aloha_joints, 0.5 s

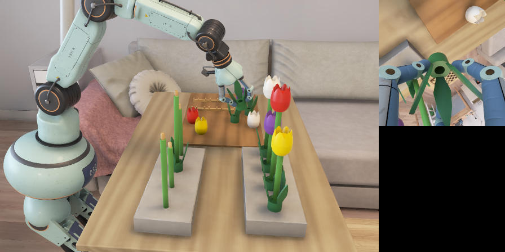R joints 9 18 83 26 50 -52, 605 -19 211, 40 25 -88, 77 43 48, 36, tips 0 -27 146, 22 13 145, -22 12 145. Torso joints 240. Base. Camera 533 -1145 665, -8 89 -45, 100 8 -1
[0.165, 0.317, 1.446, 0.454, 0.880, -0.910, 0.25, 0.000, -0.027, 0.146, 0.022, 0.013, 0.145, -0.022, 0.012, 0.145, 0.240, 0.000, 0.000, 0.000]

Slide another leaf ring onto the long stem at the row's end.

[0.365, 0.273, 1.365, 0.419, 1.147, -1.148, 0.15, 0.000, -0.016, 0.142, 0.011, 0.005, 0.140, -0.010, 0.004, 0.140, 0.240, 0.000, 0.000, 0.000]
